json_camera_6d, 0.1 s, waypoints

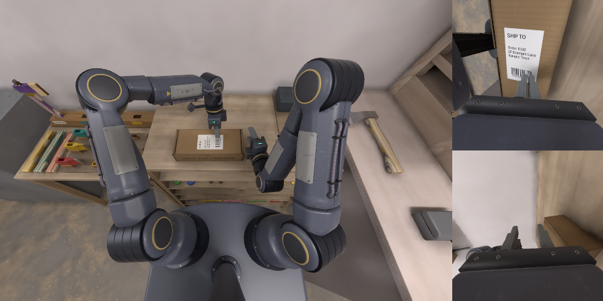R 100 -66 676, -17 -74 65, 3 65 76, 40. L -37 -72 730, 7 69 72, 1 -72 69, 3. Base. Head 1 60. Camera 692, 0 -50 -87
{"right": {"position": [0.100, -0.066, 0.676], "rotation": [0.984, -0.154, 0.088, 0.035, 0.654, 0.756], "gripper": 0.040}, "left": {"position": [-0.037, -0.072, 0.730], "rotation": [-0.998, 0.037, 0.055, 0.012, -0.720, 0.694], "gripper": 0.003}, "base": [0.000, 0.000, 0.000], "head": [0.016, 1.043]}

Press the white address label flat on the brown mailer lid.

{"right": {"position": [0.100, -0.065, 0.675], "rotation": [0.986, -0.145, 0.085, 0.031, 0.655, 0.755], "gripper": 0.040}, "left": {"position": [-0.052, -0.079, 0.713], "rotation": [-0.998, 0.039, 0.057, 0.012, -0.719, 0.695], "gripper": 0.043}, "base": [0.000, 0.000, 0.000], "head": [0.013, 1.036]}
